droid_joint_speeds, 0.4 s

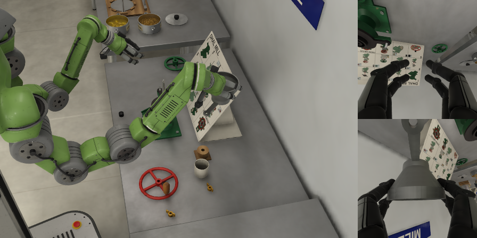R joints 8 28 58 53 67 -119 -72, 718 -175 379, 66 35 -67, -47 88 0, 85, tips 19 -53 147, 18 48 147, -18 58 147, -18 -62 147. L joints 17 -5 52 94 58 -123 -61, 595 288 248, 70 -6 -71, 8 100 1, 34, tips 18 25 146, 18 -25 146, -18 -25 147, -18 25 147. Torso joints 677. Base. Camera 86 -1045 1290, 33 62 -71, 89 -47 1

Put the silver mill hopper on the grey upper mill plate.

[-0.17, -0.03, 0.05, 0.02, 0.52, -0.32, -0.07, 0.45, 0.000, 0.000, 0.000, 0.000, 0.000, 0.000, 0.000, 0.000, 0.000, 0.000, 0.000, 0.000, 0.00, 0.00, 0.00, 0.00, 0.00, 0.00, 0.00, 0.73, 0.000, 0.000, 0.000, 0.000, 0.000, 0.000, 0.000, 0.000, 0.000, 0.000, 0.000, 0.000, 0.001, 0.000, 0.000, 0.000]
